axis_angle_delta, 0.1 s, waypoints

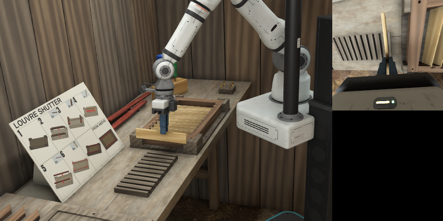R 186 514 113, -6 12 -99, 56 -82 -13, 7. Base. Camera -1087 1289 769, 79 -49 -36, -55 -83 -7

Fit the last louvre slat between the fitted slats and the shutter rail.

position: 3.4 -4.7 0.1; rotation: -0.85 -0.49 0.18 1.3; gripper: 0.0
base: 0.1 0.0 0.0
